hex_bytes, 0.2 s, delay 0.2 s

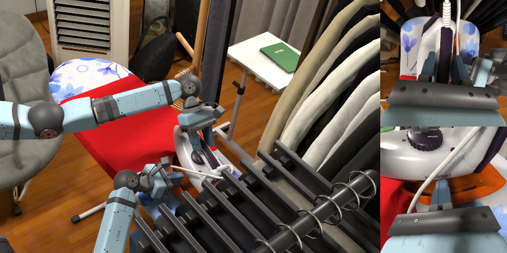R 79 1018 860, 85 30 43, 44 2 -90, 0. L 141 891 891, 34 78 -52, -83 0 -56, 34. Camera 1814, 8 68 73, 99 -11 0

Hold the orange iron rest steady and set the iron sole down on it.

800801800800800800FF18548037AD800800800BD6
